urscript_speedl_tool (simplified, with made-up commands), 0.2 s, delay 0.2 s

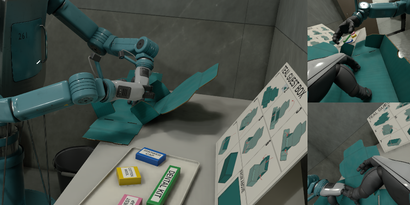R -29 333 1051, 16 21 97, 98 12 -18, 62, tips 15 8 125, 22 85 126, 4 86 125. L -44 439 1173, -25 96 -9, -25 2 97, 67, tips 16 -4 124, 21 -87 126, 5 -84 123. Camera 456, 2 34 94, 100 -7 0

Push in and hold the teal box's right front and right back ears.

right: speedl(in_tool([-0.065, 0.010, 0.022, -0.01, 0.25, -0.04]), a=5)
right: rq_move(39)
right: set_thumb([0.000, -0.016, 0.000])
right: set_index([-0.005, 0.017, 0.000])
right: set_middle([0.000, 0.017, 0.000])
left: speedl(in_tool([0.000, 0.000, 0.000, 0.00, 0.00, 0.00]), a=5)
left: rq_move(78)
left: set_thumb([0.000, 0.000, 0.000])
left: set_index([0.000, 0.000, 0.000])
left: set_middle([0.000, 0.000, 0.000])
